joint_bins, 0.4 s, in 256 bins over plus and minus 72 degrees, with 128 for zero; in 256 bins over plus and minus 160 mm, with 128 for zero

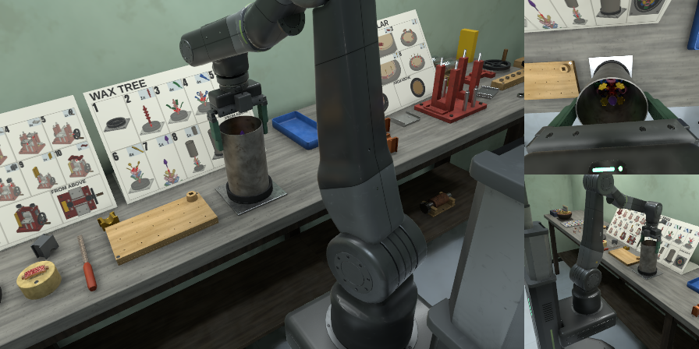R joints -13 19 88 0 74 9, 484 29 163, -1 0 -100, 6 -100 0, 110. Torso joints 336. Base. Camera -280 338 584, 76 -35 -54, -47 -88 -10

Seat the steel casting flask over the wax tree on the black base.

128 124 119 128 141 128 255 128 128 128 128
